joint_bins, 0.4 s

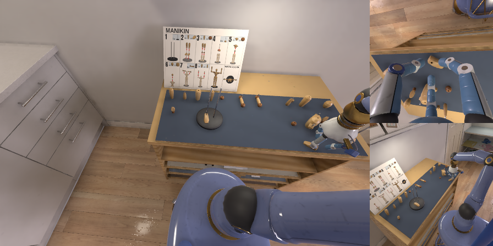R joints -73 -31 -107 109 -43 61 -71, 323 -362 62, 2 -19 -98, 59 79 -14, 37, tips 0 -24 148, 22 13 148, -26 15 147. Torso joints 370. Base. Camera 12 157 583, 57 5 -82, 9 -100 0

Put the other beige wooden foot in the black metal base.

128 128 128 128 128 128 128 61 128 133 128 125 126 129 124 130 128 128 128 128 128
